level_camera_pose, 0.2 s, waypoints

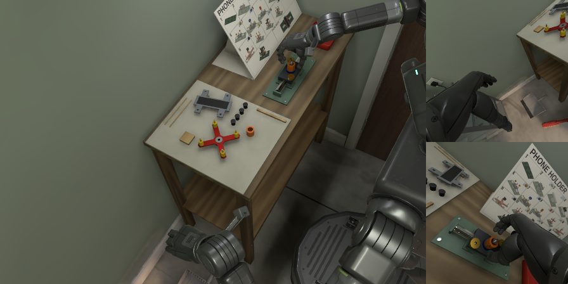R 176 1020 986, -3 100 3, -84 -4 54, 47, tips 15 15 124, 24 77 125, 7 78 126, -10 41 66, -22 39 59. L -137 939 295, 0 100 0, 82 0 -57, 96, tips 15 12 123, 21 -106 124, 4 -106 125, -13 -107 122, -28 -104 102. Base. Camera 1926, -9 84 54, 99 10 0
R544755497497600503416496554047t500500500i500500500m500500500r500500500l500500500 L466735324500600500582500443096t500500500i500500500m500500500r500500500l500500500 B500500500

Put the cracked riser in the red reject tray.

R544758496497600503416496554028t500509500i500489500m500488500 L465735324 B500501500
